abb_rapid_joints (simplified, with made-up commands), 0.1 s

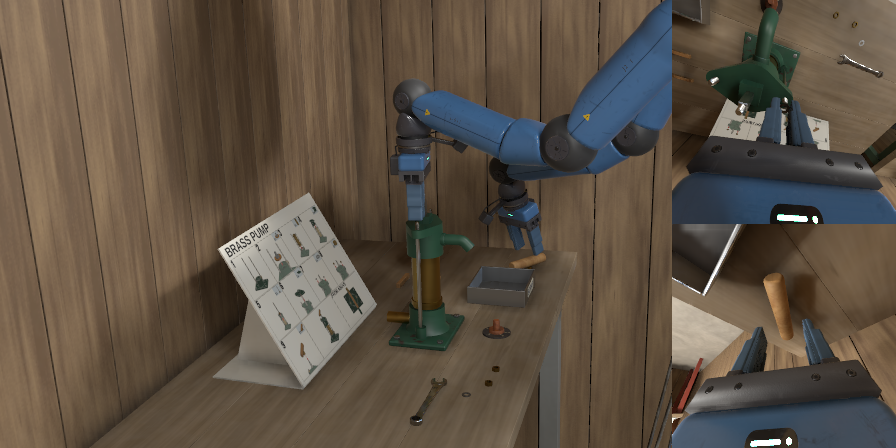R joints 18 18 60 -19 -84 109, 463 -417 847, -20 -28 -94, 82 -57 0, 52. L joints -17 34 74 0 -108 25, 604 52 1056, 0 1 -100, -13 99 1, 14. Torso joints 830. Base. Camera 141 1584 1497, 37 -89 -27, -93 -37 -6
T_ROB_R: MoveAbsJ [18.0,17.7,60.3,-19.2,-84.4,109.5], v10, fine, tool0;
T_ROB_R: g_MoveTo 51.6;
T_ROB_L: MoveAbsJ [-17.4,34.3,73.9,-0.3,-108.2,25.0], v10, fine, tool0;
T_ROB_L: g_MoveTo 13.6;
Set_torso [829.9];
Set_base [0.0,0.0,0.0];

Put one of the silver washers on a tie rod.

T_ROB_L: MoveAbsJ [-17.4,34.1,73.8,-0.3,-107.9,25.0], v10, fine, tool0;
T_ROB_L: g_MoveTo 7.1;
Set_base [0.0,0.1,0.0];
